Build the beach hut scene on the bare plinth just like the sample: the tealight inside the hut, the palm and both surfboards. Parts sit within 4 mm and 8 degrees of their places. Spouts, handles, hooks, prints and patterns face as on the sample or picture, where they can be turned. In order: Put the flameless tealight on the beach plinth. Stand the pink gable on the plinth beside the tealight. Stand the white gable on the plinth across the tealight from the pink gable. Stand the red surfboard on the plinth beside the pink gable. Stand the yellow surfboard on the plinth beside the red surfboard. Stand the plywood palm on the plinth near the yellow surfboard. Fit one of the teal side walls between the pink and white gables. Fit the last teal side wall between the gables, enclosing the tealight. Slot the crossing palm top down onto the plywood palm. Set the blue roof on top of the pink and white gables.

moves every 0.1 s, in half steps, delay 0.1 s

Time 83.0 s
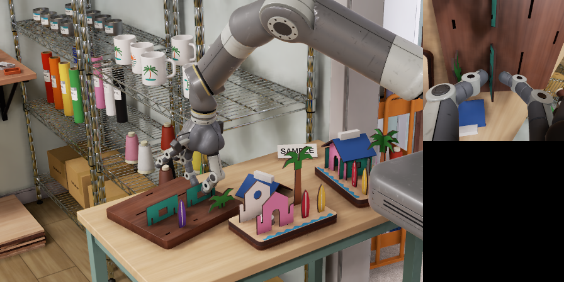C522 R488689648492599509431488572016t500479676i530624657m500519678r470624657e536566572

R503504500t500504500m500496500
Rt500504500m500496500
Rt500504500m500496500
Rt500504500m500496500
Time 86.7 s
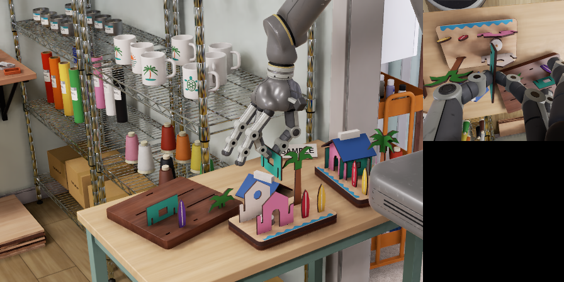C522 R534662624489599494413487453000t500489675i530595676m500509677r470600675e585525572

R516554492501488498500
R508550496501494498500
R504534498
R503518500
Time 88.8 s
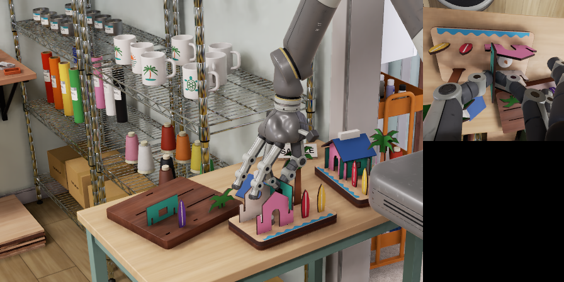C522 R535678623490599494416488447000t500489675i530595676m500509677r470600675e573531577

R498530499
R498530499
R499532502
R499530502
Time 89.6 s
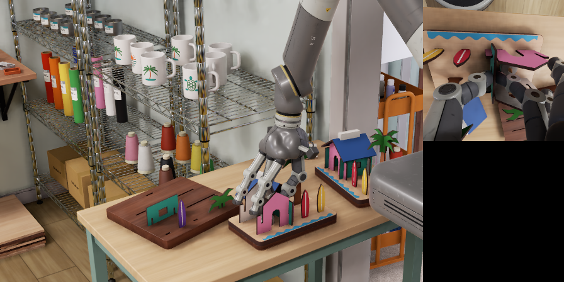C522 R535687623490599494415488448000t500489674i530595676m500509677r470600675e569535582

hold
hold
R499504502t500512495m500480491
R499502502t500499500m500499500
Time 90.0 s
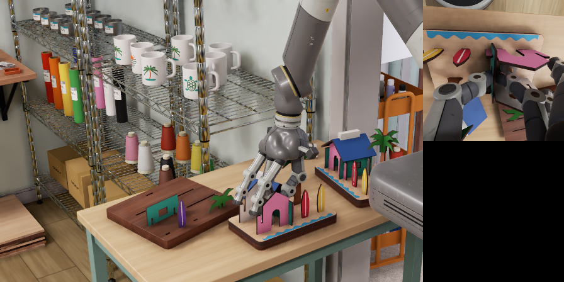C522 R535687623490599494415488448000t500489674i530595676m500509677r470600675e569535582

Rt500499500m500501500
R500502500t500498500m500502500
R500494500t500497500m500503500
R500484500t500493500i500508496m500507500r500507496
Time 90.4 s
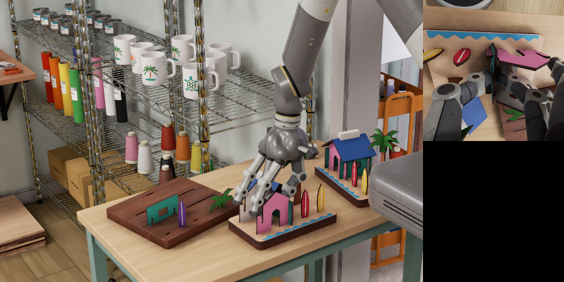C522 R535686623490599494415488448004t500485675i530595676m500513678r470600675e569535581

R500466500t500492500i500517491m500507500r500514491e514484478
R498448499t500494501i500517491r500518487e526478469
R496434499500502500500i500516489r500516488e538472466
R494426501500504500500i500514490r500512491
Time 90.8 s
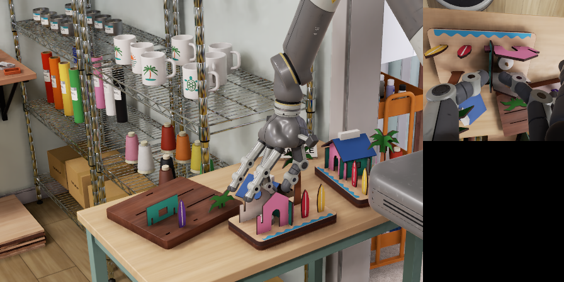C522 R535676623489599494415488449017t500479675i530613666m500519678r470617663e575530576

R483436502502510501500i500511491r500507494
R470452500503516500500r500503497
R454472501504524501500i500503497r500501499
R443486502506530502500r500503497
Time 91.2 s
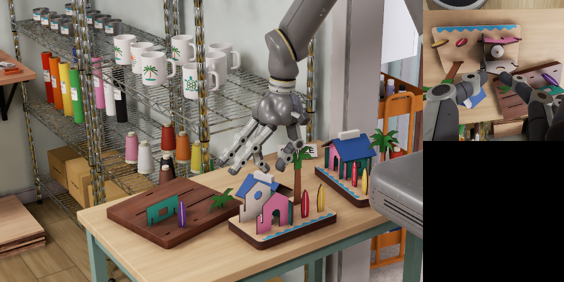C522 R528665623488599498409488459017t500479676i530624658m500519678r470620661e580526570

R439496502506534502500r500503497
R439500502508534503500r500505496
R437502500509534502500e458520463
R437500500509534502500r500505496e451526458
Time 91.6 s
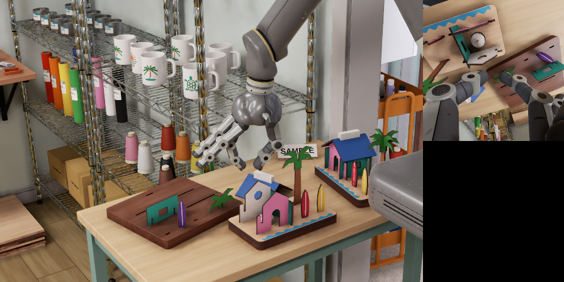C522 R515664624487599506402488484017t500479676i530624657m500519678r470622659e572530564

R437500500509534502500
R439500502509534502500
R439500502507534500500
R436500502508534499500
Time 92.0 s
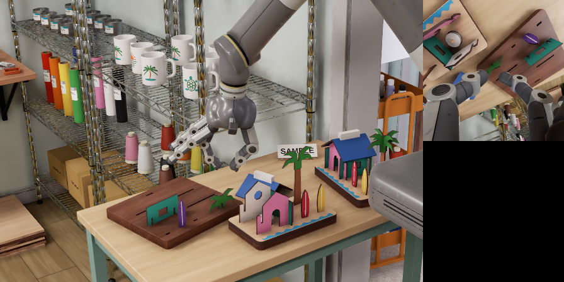C522 R501664624490598515401488510017t500479676i530624657m500519678r470625657e561537555

R436500502508534499500
R436500502508534499500
R438500503508534499500e446562459
R438504503508534499500
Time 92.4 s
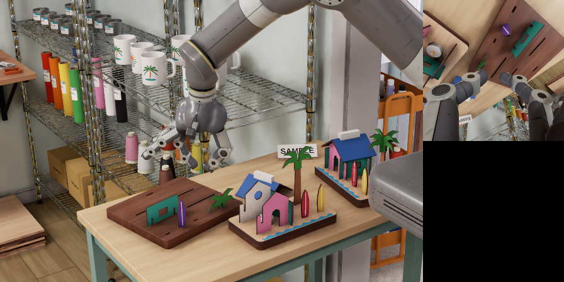C522 R487664625497597523407489535017t500479676i530624657m500519678r470625657e548550546

R436510502507534498500
R438520503507534498500
R439538504507532498500
R443554502507530498500
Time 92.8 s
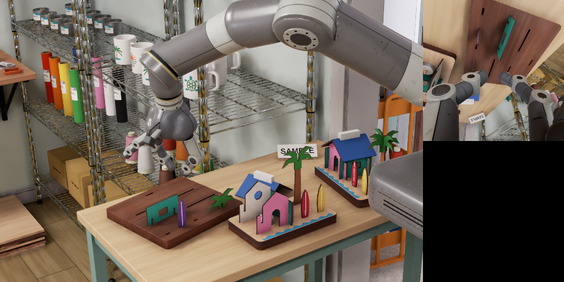C522 R473669625506596528419489558017t500479676i530624657m500519678r470625657e536567544

R453566502505524496500
R468572503504516498500
R483566502502510501500e477558508
R493552500e486538502
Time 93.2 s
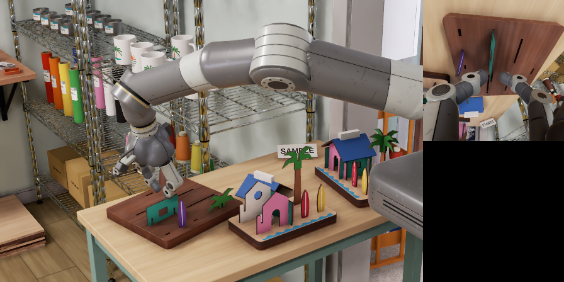C522 R465685626513595529429489569017t500479676i530624657m500519678r470625657e528585547

R498534499
R500518500
R502506501
R500500500500500500500
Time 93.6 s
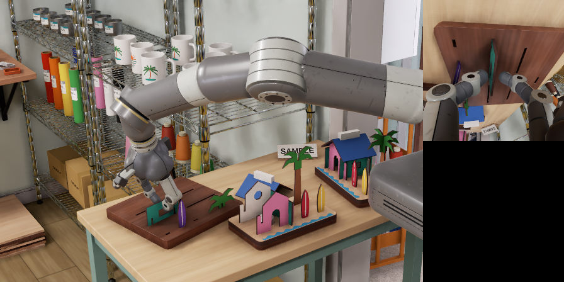C522 R465689626512595529429488569017t500479676i530624657m500519678r470625657e527588547

hold
hold
R502502501t500504500m500497500
R500502500t500505500m500496500
Rm500496500
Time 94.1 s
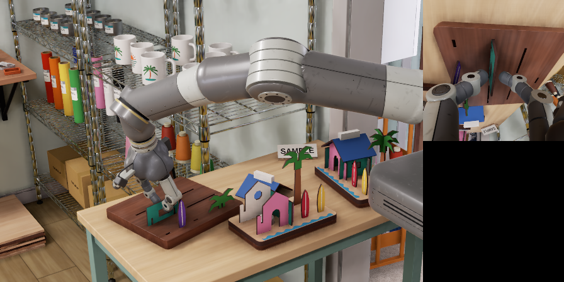C522 R465689626513595529429488569015t500480676i530624657m500518678r470625657e527588547

R500500500t500505500m500496500
Rt500505500m500496500
Rt500505500m500496500
Rt500505500m500496500
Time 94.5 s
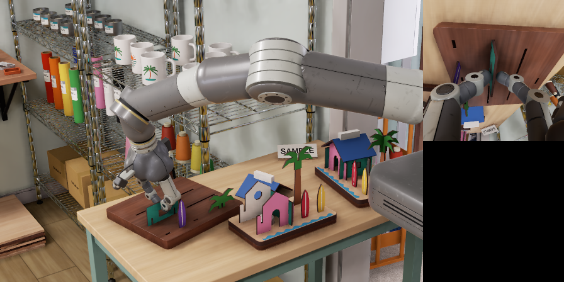C522 R465689626513595529429488569004t500486676i530624657m500513678r470625657e527588547

Rt500505500m500496500
Rt500504498i500499501m500493497r500499501
Rt500513493i500496504m500478489r500496504
Rt500521488i500493506m500466480r500493506
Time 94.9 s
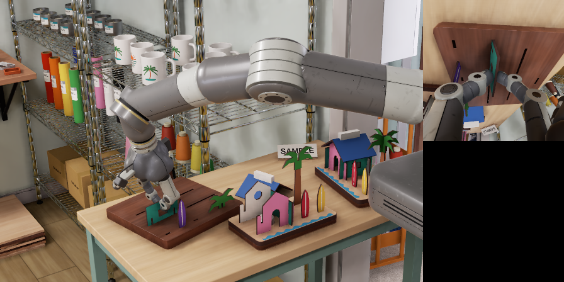C522 R465689626513595529429488569000t500488676i530624657m500511678r470625657e527588547

Rt500523487i500492506m500464478r500491507
R500494500t500523487i500492506m500464478r500491507
R500484500i500492506r500494505
R500466500i500492505r500497502
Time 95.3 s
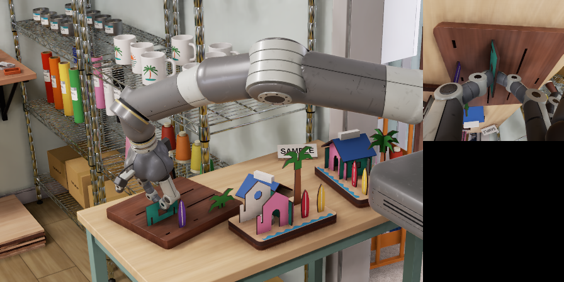C522 R465689626513595529429488569000t500490675i530615665m500510677r470611669e527587547

R503450500i500492505
R508434499500496500500i500492505r500498501
R514424495500490500500i500492505r500497502
R526426492500482500500i500492505r500496502e530438477
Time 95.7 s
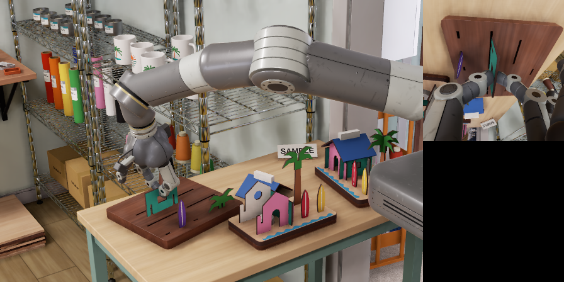C522 R466674625511595530426488566000t500490675i530604672m500510677r470607670e531577545

R534436491500476500500i500492504e536436472
R541454488501472498500
R547472488500468497500r500496502
R550486487498466499500i500498501r500495503
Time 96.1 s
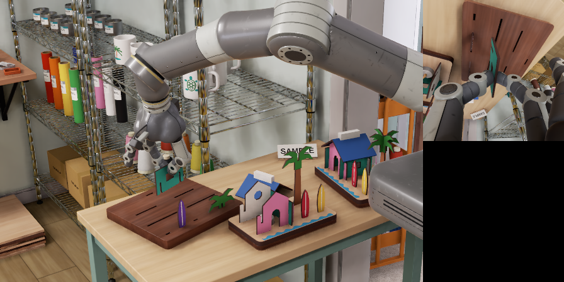C522 R473664623505595531415488552000t500490675i530596676m500510677r470604672e540562539

R550496487500466500500
R548500486501466498500
R548500486501466498500
R548500486500466500500
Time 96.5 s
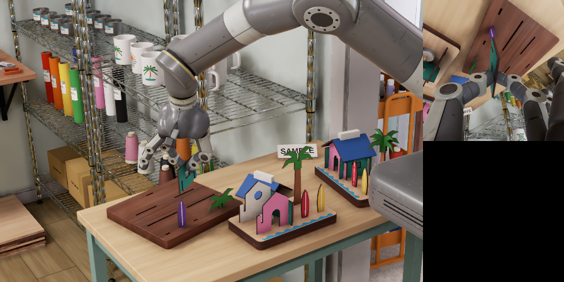C522 R484663620497595532404488527000t500490675i530595676m500510677r470599675e551549539

R550498487498466499500
R550498487500466497500e548454516
R548500486501466498500e550456517
R548500486500466500500e551456526
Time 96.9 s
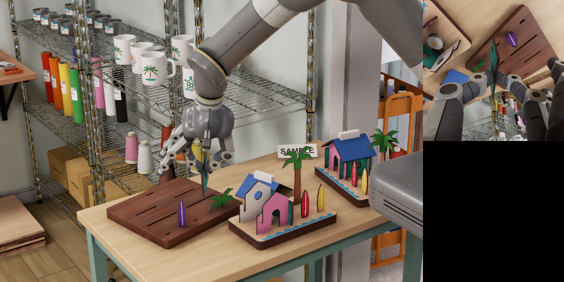C522 R496663617488595530401488497000t500490675i530595676m500510677r470599675e562538542

R550500487498466499500e553458532
R548500489498466499500e554460535
R547500488500466500500
R547500488500466500500
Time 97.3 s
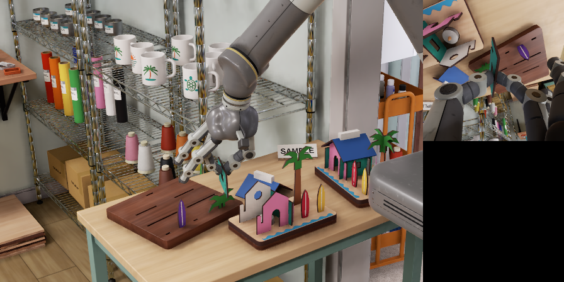C522 R505663614481595526404488474000t500490675i530595676m500510677r470599675e574529550

R548506489498468499500
R543516490498470499500
R537528490498474499500
R526534492500482500500
